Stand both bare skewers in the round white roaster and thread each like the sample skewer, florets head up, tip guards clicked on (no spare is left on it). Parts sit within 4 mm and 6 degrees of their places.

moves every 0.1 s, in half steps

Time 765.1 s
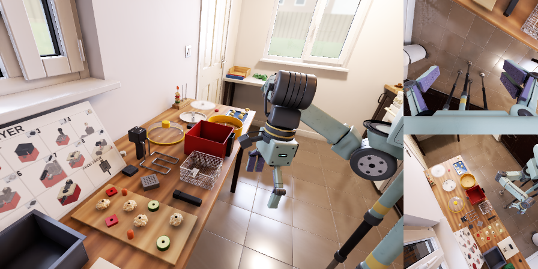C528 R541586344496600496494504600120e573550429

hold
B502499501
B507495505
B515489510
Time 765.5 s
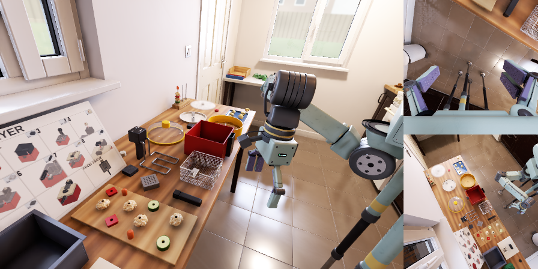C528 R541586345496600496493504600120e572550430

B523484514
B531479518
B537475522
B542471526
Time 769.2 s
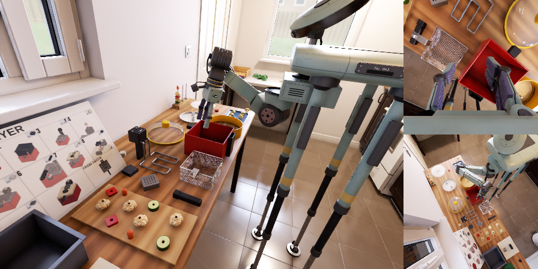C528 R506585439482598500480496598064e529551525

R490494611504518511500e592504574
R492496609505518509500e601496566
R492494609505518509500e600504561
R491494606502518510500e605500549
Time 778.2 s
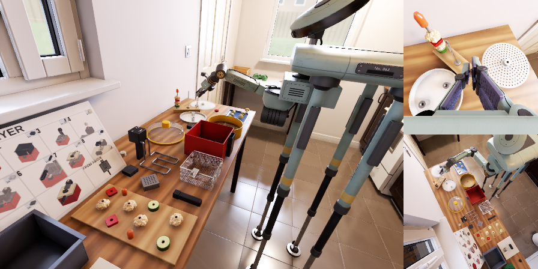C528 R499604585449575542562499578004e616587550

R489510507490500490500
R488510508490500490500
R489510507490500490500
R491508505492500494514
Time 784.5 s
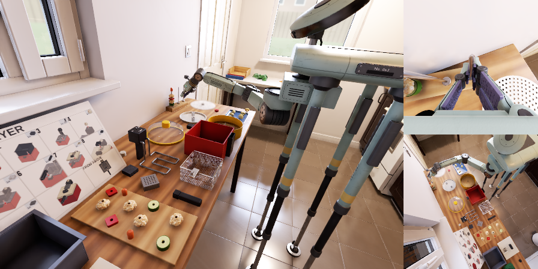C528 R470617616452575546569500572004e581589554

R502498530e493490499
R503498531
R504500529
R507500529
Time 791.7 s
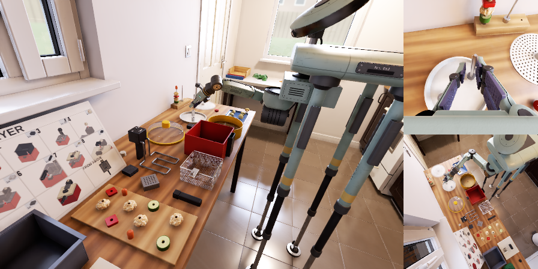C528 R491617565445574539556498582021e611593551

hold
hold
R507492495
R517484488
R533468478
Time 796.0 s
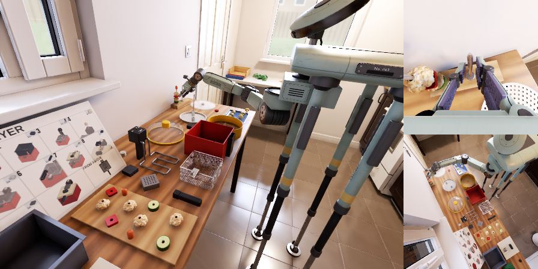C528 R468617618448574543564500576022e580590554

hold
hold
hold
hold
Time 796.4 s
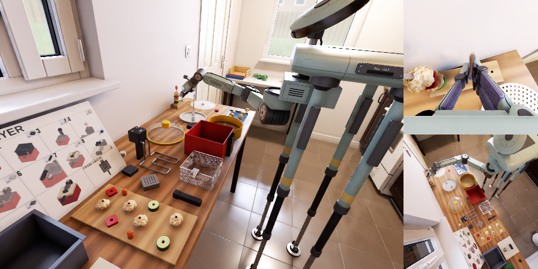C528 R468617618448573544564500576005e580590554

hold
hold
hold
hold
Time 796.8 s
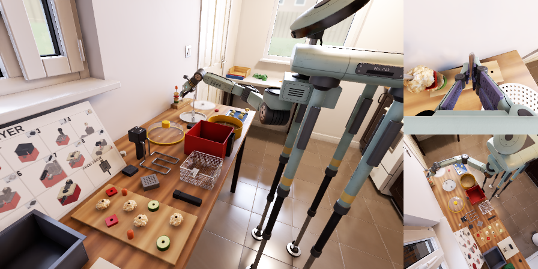C528 R468617618448573544564500576004e580590554

hold
R500488500
R500474500
R500458500e496468502
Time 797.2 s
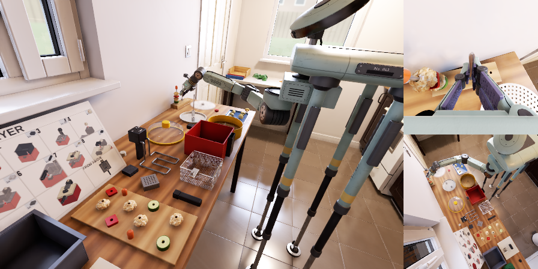C528 R468614618448573544564500576004e580589554

R500448500e493464502
R501452498
R501468498
R500484500
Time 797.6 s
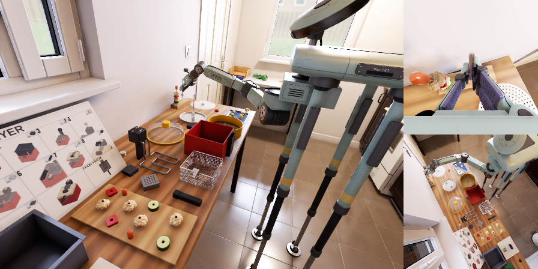C528 R468605618448573544564500576004e579583554

hold
hold
hold
R508496493500498500500
R518490481500496500500
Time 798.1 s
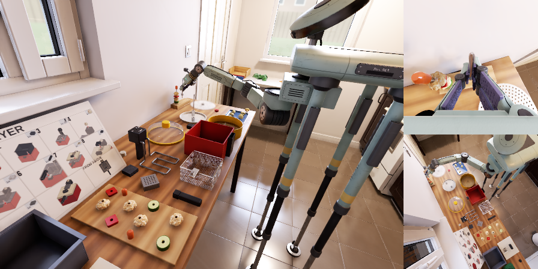C528 R468604617448573544564500577004e580583555

R533482462500492500500
R546476447501490498500
R554472436498488499500
R562472427498486499500e576496495
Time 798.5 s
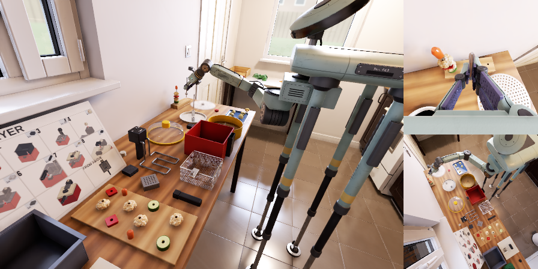C528 R478599607445573541559499581004e593584555

R565476424498484499500e583498490
R564480421498482499500e578504486
R564488418498480499500e576512482
R564496415498480499500
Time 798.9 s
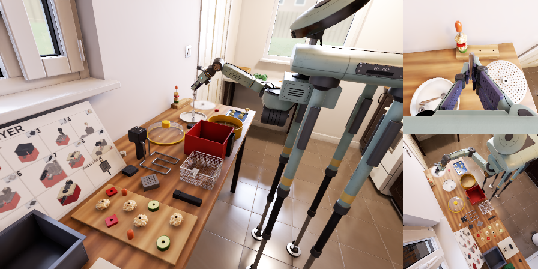C528 R492595590441573534548499588004e610584552

R561502413500482500500
R553512412501484498500
R538518405500484497500e548520479
R525524402498486499500e535516482
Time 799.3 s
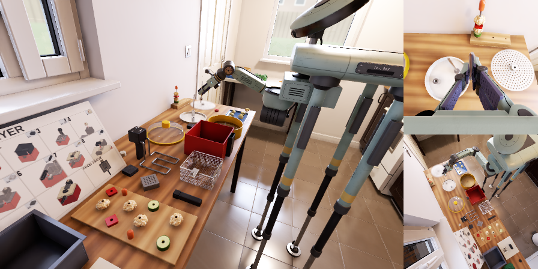C528 R504597570437573527537497593004e624590547

R508526414e519512489
R495524427498496499500e501510498
R489520450e495506503
R490514468e492500504
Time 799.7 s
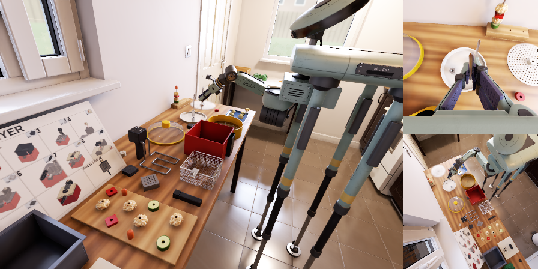C528 R504602555437573525534498594004e626592546

R494506482e496500502
R496504492e499504502
R498502496e502504501
hold
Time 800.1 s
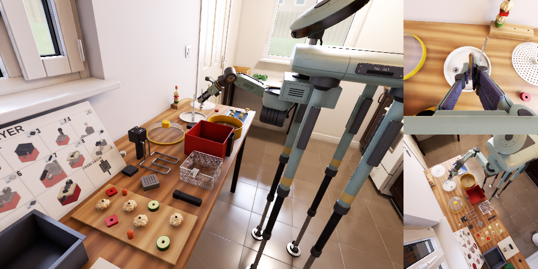C528 R503603552437573524534498594004e625593546

hold
hold
hold
R492502494
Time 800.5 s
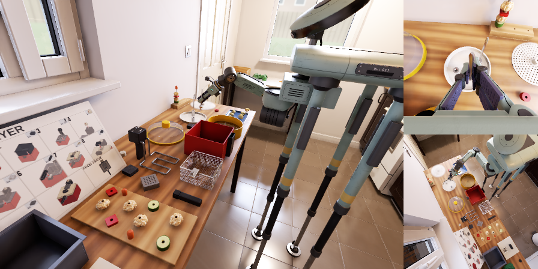C528 R503603552437573524534498594004e625592547

R481504485
R466508472
R455512463
R458516466
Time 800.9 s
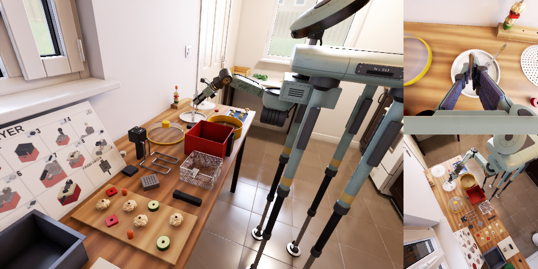C528 R497605547437574524534498594004e618591550

R469518475
R481520485
R492522494e497510500
R497522497e504510498
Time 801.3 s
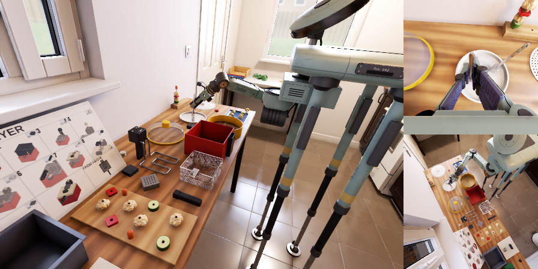C528 R492610543437573524534498594004e614592551

R501524498e505512497
R501526498e505516497
R500528500e505518497
R500522500e507512498
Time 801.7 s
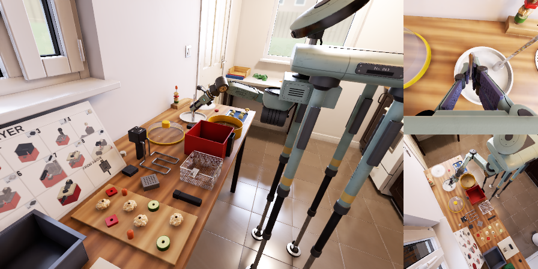C528 R492615543436573525534498594004e615596550

R500514500
hold
hold
R500500500499500502515
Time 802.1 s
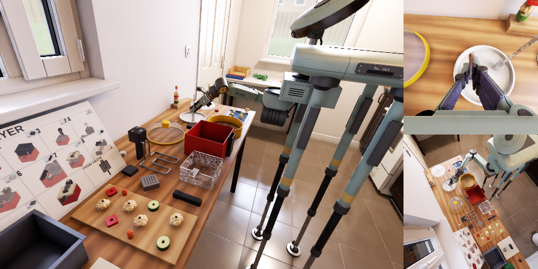C528 R492617543436573524534498594004e615596550

hold
R500500500500500500500
hold
R502500501
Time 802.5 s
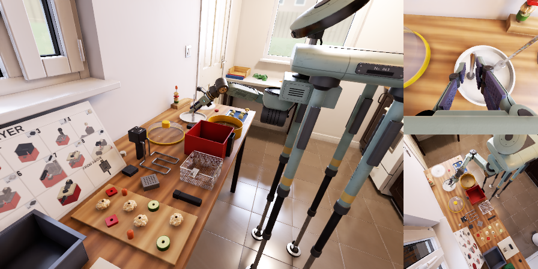C528 R492617543436573524534498594021e615597550

hold
R500500500
hold
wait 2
R511498496
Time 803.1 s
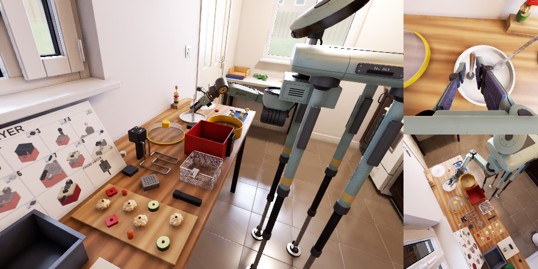C528 R492617543436573524534498594021e615597550

R526494490
R546486478
R557480464500500500529
R543474447500496500500
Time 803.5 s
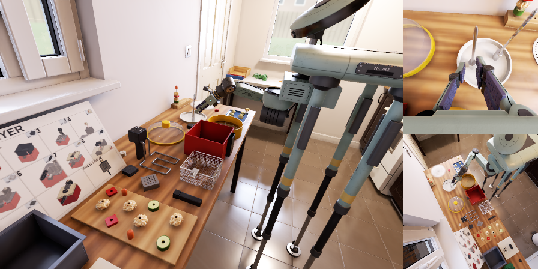C528 R501614538436573525534498594022e623597547

R517468431498492499500
R480466417500486497500
R446464408500484497500
R427464410498486499500e382438538
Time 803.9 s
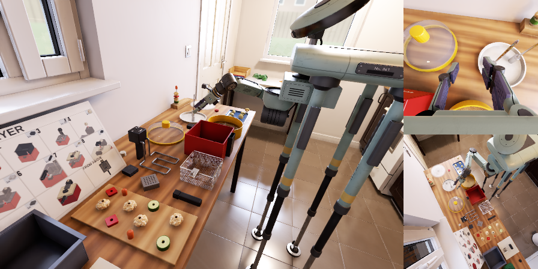C528 R496605519435574518524498597050e613589551

R417466412498486499500
R418470413498486499500
R420470412500486500500
R422470409500486500500
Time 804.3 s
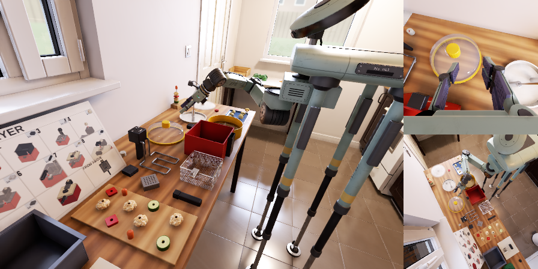C528 R481599502434575512516498599050e584577555

R425472406500486500500
R432476403500486500500e386458472
R432478396500484500500e388460463
R441482395498482499500e399466457
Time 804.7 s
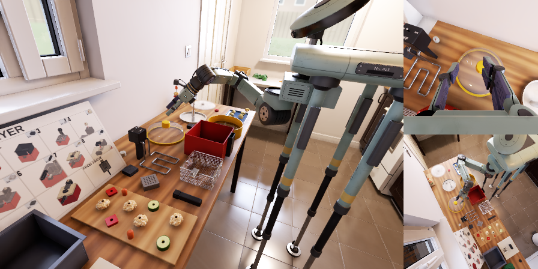C528 R464593477434575504503497600050e558567548

R447484390498482499500
R457488388500482500500
R463494380500480500500
R477500379497480500500
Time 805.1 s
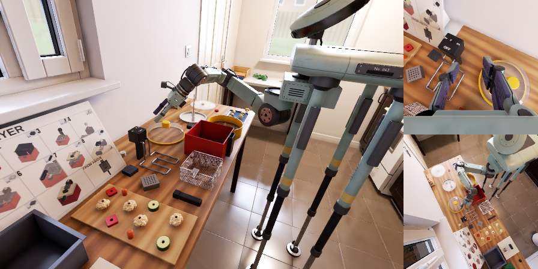C528 R455591451436576495489498599050e537562536

R490504379497480500500e431490442
R506512381500480500500e438488440
R519518384500480500500e446494443
R533524383498480499500
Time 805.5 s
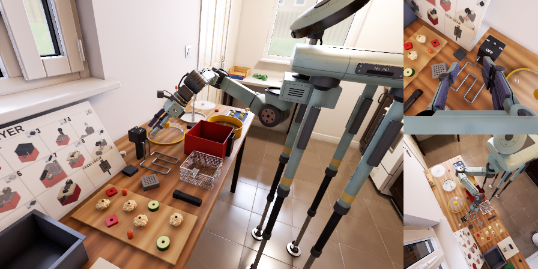C528 R457594425438577485474498597050e522560522

R542528385498482499500
R544532392498484499500
R544534392498486499500
R538538392500486497500
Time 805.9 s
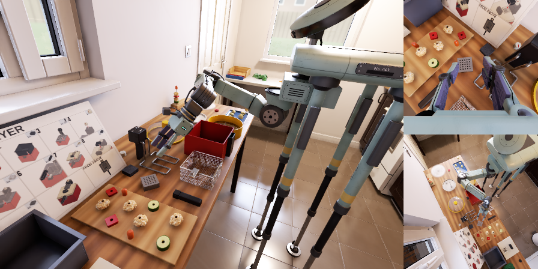C528 R466601404440577478465499594050e512561507

R534540388500484497500e458502415
R524540394500484500500e463510419
R515538402500486500500e468518422
R504538416498486499500e476520431
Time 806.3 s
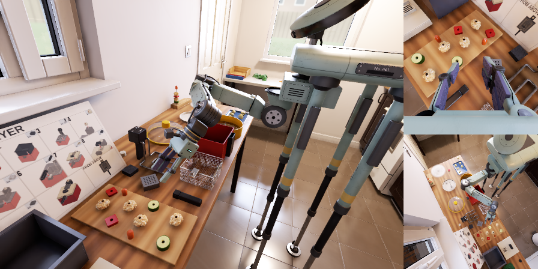C528 R472610378444578472454499589050e503563488

R497534431498488499500
R495524452498492499500
R495516468
R497510482500498500500
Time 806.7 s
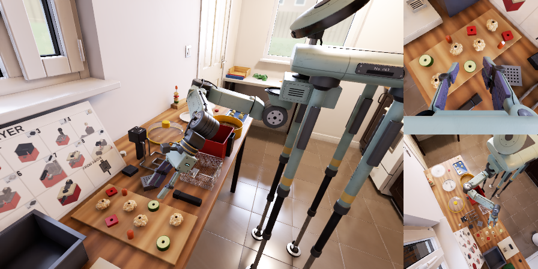C528 R472615368446578469449500586050e501566478

R499504492500498500500
hold
hold
R499500502
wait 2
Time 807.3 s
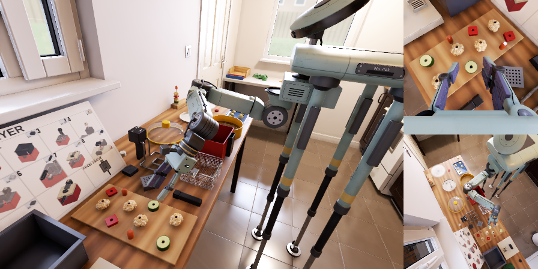C528 R471616368447578468449500586050e500567477

hold
R497508497500500500497
R494518498
R490534497
R487544494
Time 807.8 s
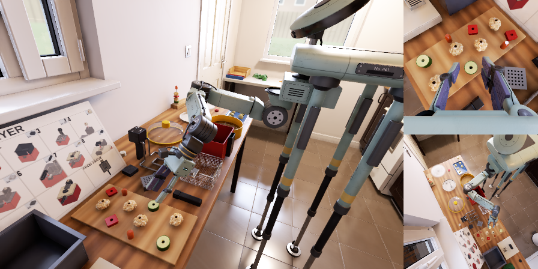C528 R470618367447578468449500586047e500569477

R487542494
R491532495
R497518497
R500510500
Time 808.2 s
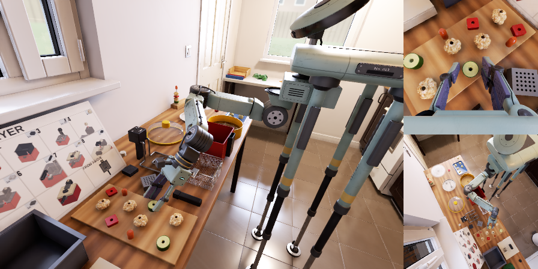C528 R468627366447578468449500586047e499573476

R500504500
hold
R500500500499500502486
hold
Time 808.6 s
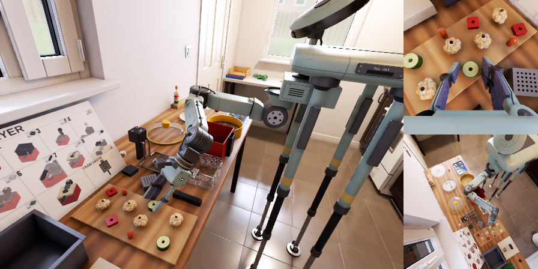C528 R468627366446578468449500586047e499574476

R500500500500500500500
hold
R500500500
hold
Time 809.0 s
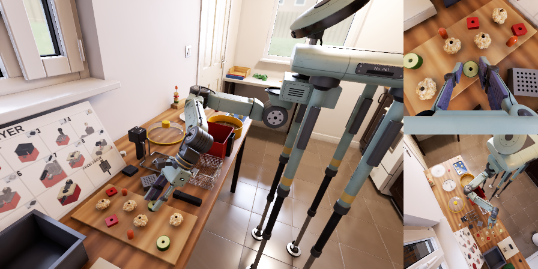C528 R468627366446578468449500586035e499574476

hold
hold
R500488503500502500500
R501472506500504500500
R501446514500510500500e506462502
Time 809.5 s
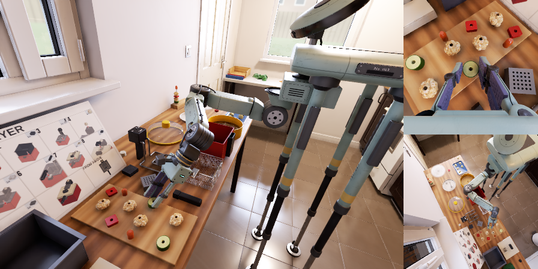C528 R468625367446578469450500586035e499572476

R503426525500514500500
R506414543500518500500
R507418565500522500500
R509432587501522498500
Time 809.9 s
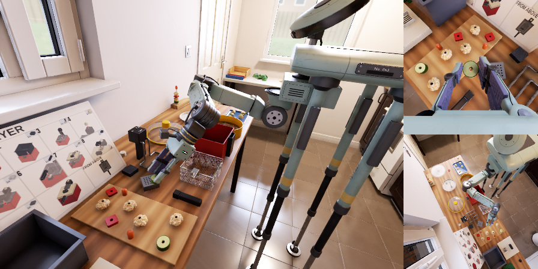C528 R469605379442578477464500593035e502562481

R511446607501524498500e529466572
R511462617500522500500e538472587
R513472624500522500500
R513478627501522498500
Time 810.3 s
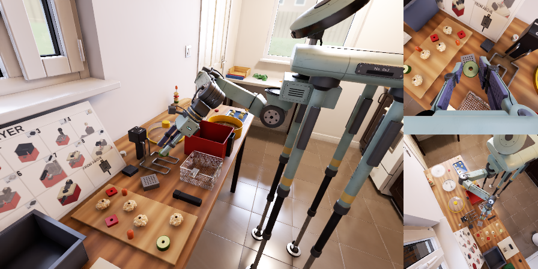C528 R472597404439578487479501598035e510557500

R516480626501522498500
R516480626503520500500e562494592
R517480625503520500500e568496588
R519480626501522498500e574502586
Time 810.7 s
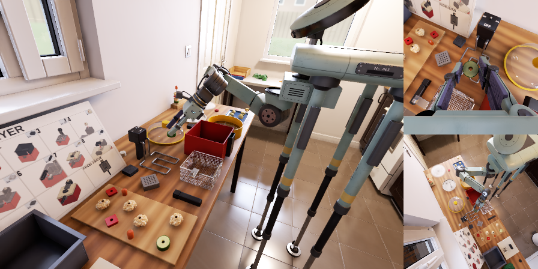C528 R475592431437578496494500600035e522556520

R519480626500522500500
R520480627500522500500
R523480624501522498500
R524480623501522498500
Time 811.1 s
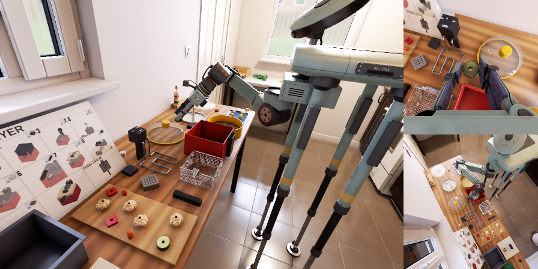C528 R479588455438578505508500600035e540559537

R525480625501522498500e597516555
R526480624501522498500e599518549
R527480625500522500500e600524542
R527480622502522501500
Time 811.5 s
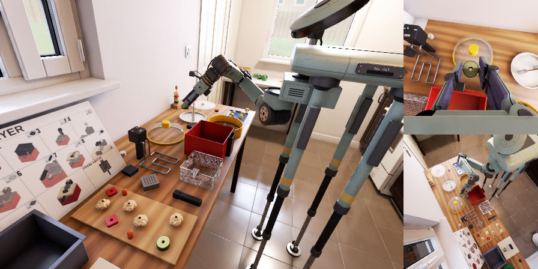C528 R485584482439578515524500597035e561565549

R530480622503522500500
R530482622501522498500e607502517
R530486622500522500500e613494509
R530490622500522500500e596510506
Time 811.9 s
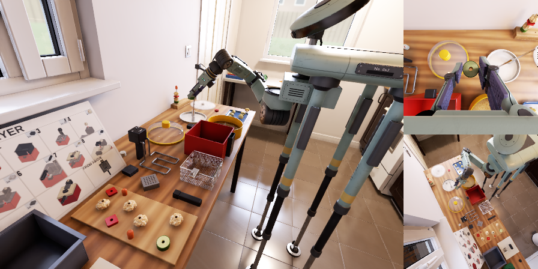C528 R491580509443578525539500592035e584567553

R527496622500520500500e576526502
R525504618502516501500e570534500
R525508613502512501500e559536497
R521514610e555542496
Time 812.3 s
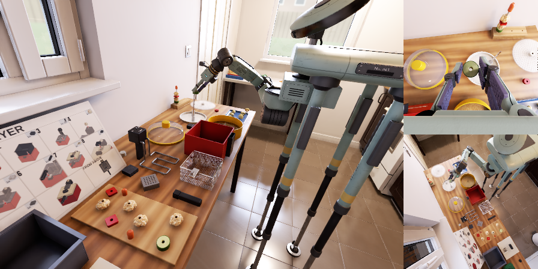C528 R497581538446578531550500586035e600574554

R518522602e546540494
R515524589
R512524574
R507520555
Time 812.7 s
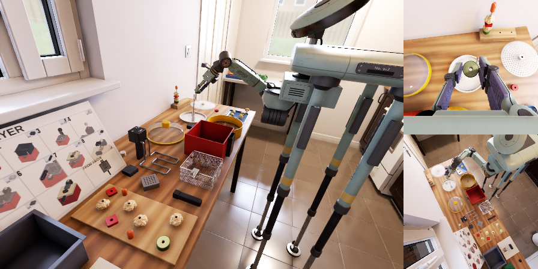C528 R500586556446578531550500586035e609583553

R505512532
R502506517
R501502508
R499502504
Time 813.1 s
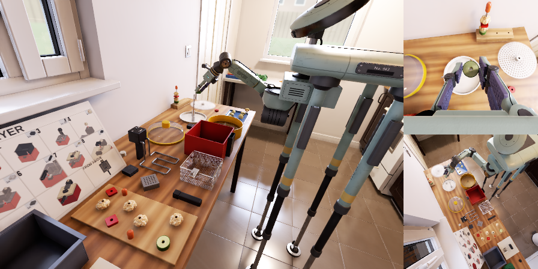C528 R500587560446578532551500586035e610586552

hold
R500500500
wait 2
R492500504
R481502511
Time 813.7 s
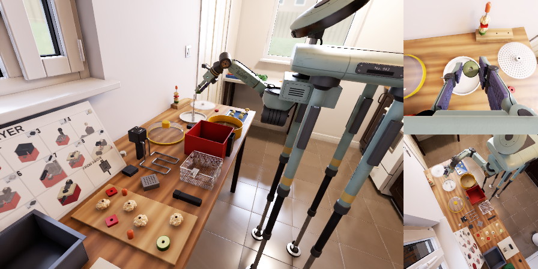C528 R499587561446578532551500586035e609586552

R472506516
R469510519
R479516514
R493524505
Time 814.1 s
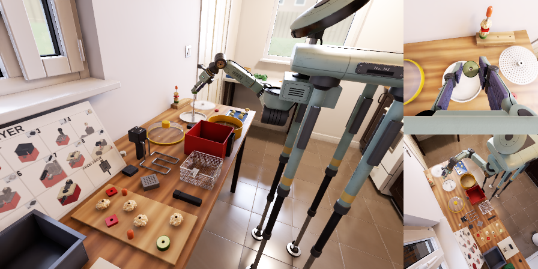C528 R494590564446578532550500586035e605586553

R500534500e508516496
R500542500e511518496
R500558500
R500570500
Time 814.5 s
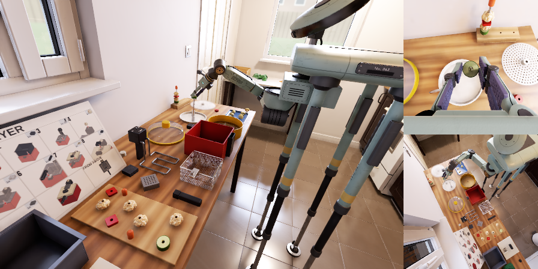C528 R494599564446578532551500586035e607591553

R500576500
R500572500
R501560498
R500544500
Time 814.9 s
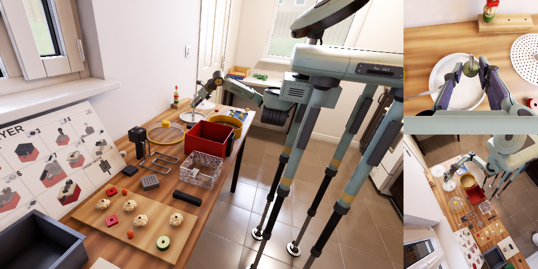C528 R493614564446578532551500586035e610602550

R502530501
R501516498
R501506498
hold
